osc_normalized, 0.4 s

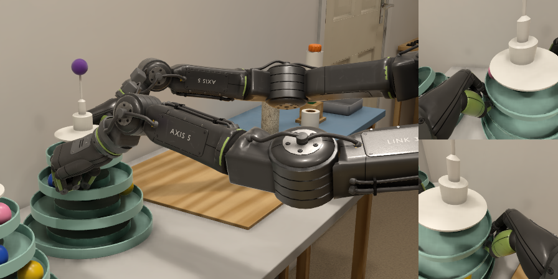R 738 -175 115, 11 39 -91, 99 -1 11, 0, tips 15 38 123, 18 49 124, 6 44 70, -10 41 62, -22 40 56. L 730 -29 115, 13 -39 -91, -99 -8 -10, 0, tips 15 -39 123, 19 -48 125, 6 -44 71, -10 -40 63, -21 -39 57. Base. Camera 461 1010 543, 3 -95 -30, -100 -3 1

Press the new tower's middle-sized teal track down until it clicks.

[0.000, -0.002, -0.015, 0.000, 0.000, 0.000, 1.00, 0.000, 0.000, 0.000, 0.000, 0.000, 0.000, 0.000, 0.000, 0.008, 0.000, 0.000, 0.000, 0.000, 0.000, 0.000, -0.003, 0.003, -0.016, 0.000, 0.000, 0.000, 1.00, -0.011, 0.072, 0.025, -0.007, -0.074, 0.031, 0.000, 0.000, -0.024, 0.001, 0.001, -0.018, -0.002, -0.006, -0.018, 0.000, 0.000, 0.000]
